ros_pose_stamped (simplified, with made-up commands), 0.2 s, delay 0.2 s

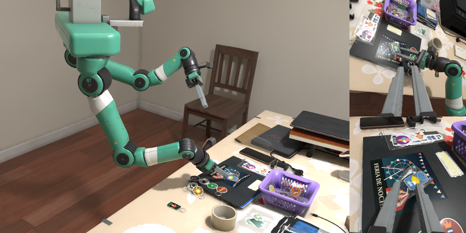R 490 -354 40, 78 12 -62, 15 -99 0, 28. L 463 -184 280, 10 -70 -70, -62 -59 51, 13. Base. Camera -249 -1538 831, 36 85 -37, 93 -37 6
right_pose: {position: {x: 0.4901, y: -0.3544, z: 0.0396}, orientation: {x: -0.896, y: -0.066, z: -0.437, w: 0.032}}
right_gripper: {position: 0.0277}
left_pose: {position: {x: 0.4627, y: -0.1838, z: 0.2805}, orientation: {x: 0.877, y: -0.288, z: 0.169, w: 0.346}}
left_gripper: {position: 0.0129}
base: {forward: 0.0000, left: 0.0000, turn_left: 0.000}

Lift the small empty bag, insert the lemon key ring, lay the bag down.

right_pose: {position: {x: 0.4600, y: -0.3591, z: 0.0917}, orientation: {x: -0.896, y: -0.065, z: -0.438, w: 0.032}}
left_pose: {position: {x: 0.4627, y: -0.1838, z: 0.2805}, orientation: {x: 0.877, y: -0.288, z: 0.169, w: 0.347}}
base: {forward: 0.0000, left: 0.0001, turn_left: 0.000}
